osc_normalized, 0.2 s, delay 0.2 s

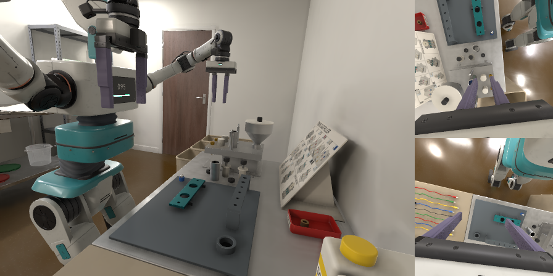R 331 -252 347, 0 0 -100, 0 100 0, 128. L 474 252 333, 0 1 -100, -100 7 0, 36. Base. Camera 637 -724 394, -20 95 -24, 97 22 6

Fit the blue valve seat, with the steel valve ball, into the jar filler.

[0.000, 0.000, 0.000, 0.000, 0.000, 0.000, -1.00, -0.148, -0.290, -0.135, 0.000, 0.000, 0.000, 0.43, 0.000, 0.000, 0.000]
